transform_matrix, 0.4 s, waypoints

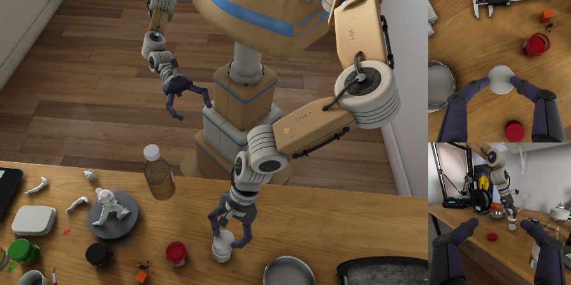R 339 109 219, 23 97 0, 97 -23 0, 74, tips 0 -46 146, 0 45 147. L 494 410 102, 40 11 -91, 26 -97 0, 35, tips 0 26 146, 0 -25 146. Camera 682 577 882, -38 -43 -82, -74 67 0
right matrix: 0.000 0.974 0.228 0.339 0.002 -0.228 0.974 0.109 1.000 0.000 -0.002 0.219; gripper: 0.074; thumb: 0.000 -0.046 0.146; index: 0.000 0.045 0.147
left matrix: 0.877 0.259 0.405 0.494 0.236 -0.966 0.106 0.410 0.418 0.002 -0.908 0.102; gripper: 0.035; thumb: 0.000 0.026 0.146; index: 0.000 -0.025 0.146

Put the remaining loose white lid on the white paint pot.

right matrix: 0.000 0.974 0.228 0.339 0.001 -0.228 0.974 0.109 1.000 0.000 -0.001 0.219
left matrix: 0.876 0.256 0.409 0.501 0.232 -0.967 0.108 0.412 0.423 0.000 -0.906 0.085; gripper: 0.020; thumb: 0.000 0.021 0.145; index: 0.000 -0.018 0.144
